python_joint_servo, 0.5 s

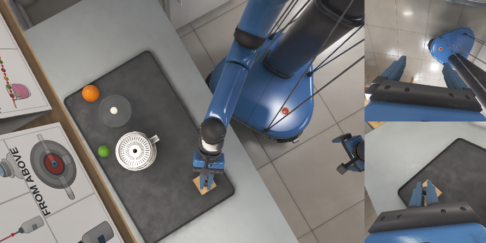R joints -9 3 96 16 -53 159, 602 -86 79, 67 33 -66, 44 -90 0, 12. L joints 17 -25 131 0 -104 131, 274 273 56, 3 1 -100, -54 -84 -2, 94. Torso joints 787. Base. Camera 577 -200 1354, -9 -5 -99, -51 86 1
right.servo_j([-0.151, 0.054, 1.683, 0.280, -0.931, 2.767])
right.gripper.move(0.012)
left.servo_j([0.288, -0.437, 2.290, 0.002, -1.822, 2.285])
left.gripper.move(0.094)
torso.move(0.787)
base.move(0.000, 0.000, 0.000)

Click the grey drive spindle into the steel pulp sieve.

right.servo_j([-0.152, 0.060, 1.748, 0.267, -0.999, 2.791])
right.gripper.move(0.000)
